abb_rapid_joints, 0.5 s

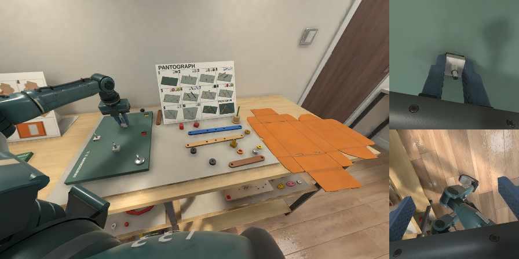R joints 86 109 -74 131 -81 98 -100, 248 -431 112, 0 0 -100, -84 -55 0, 110. L joints 101 80 -104 80 86 -79 36, 452 572 51, 15 10 -98, 58 -81 0, 23. Torso joints 307. Base. Camera 108 34 427, 72 31 -63, 40 -92 0
T_ROB_R: MoveAbsJ [86.2,109.3,-74.2,131.3,-80.9,98.2,-100.4], vmax, fine, tool0;
T_ROB_R: g_MoveTo 110.0;
T_ROB_L: MoveAbsJ [100.5,80.1,-103.8,80.4,86.3,-78.6,36.4], vmax, fine, tool0;
T_ROB_L: g_MoveTo 22.8;
Set_torso [307.5];
Set_base [0.0,0.0,0.0];

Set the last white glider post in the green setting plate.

T_ROB_L: MoveAbsJ [99.4,80.1,-104.1,80.4,86.3,-77.1,36.6], vmax, fine, tool0;
T_ROB_L: g_MoveTo 12.7;
Set_base [0.0,0.1,0.0];
